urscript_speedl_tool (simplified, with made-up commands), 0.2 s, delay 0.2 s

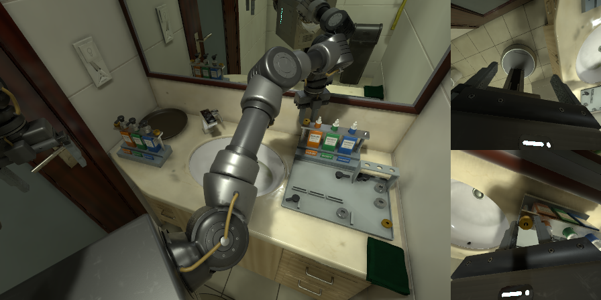R 272 530 667, 0 100 1, 99 0 13, 34. L -425 347 305, 0 100 0, 84 0 55, 110. Base. Camera 690, -6 71 70, 100 9 0

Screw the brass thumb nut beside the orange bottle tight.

right: speedl(in_tool([0.001, 0.001, 0.004, -0.01, -0.01, 1.54]), a=5)
right: rq_move(206)
left: speedl(in_tool([0.000, 0.000, 0.000, 0.00, 0.00, 0.00]), a=5)
left: rq_move(0)
set_base([0.000, 0.000, 0.00])
